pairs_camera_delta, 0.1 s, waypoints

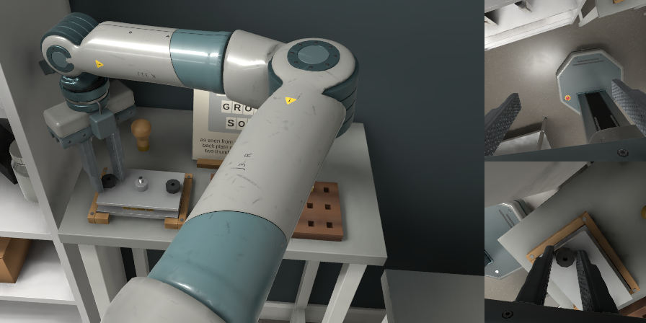R -232 29 872, 0 73 68, 74 -45 49, 32. L -445 -50 541, -6 70 72, 98 17 -9, 128. Camera 1611, 6 -69 -72

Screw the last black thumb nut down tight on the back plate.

R: position x=-1 y=+0 z=+0 rotation rx=+0.4 ry=-3.3 rz=-3.4 | L: position x=+0 y=+0 z=+0 rotation rx=+0.0 ry=-0.1 rz=-0.2
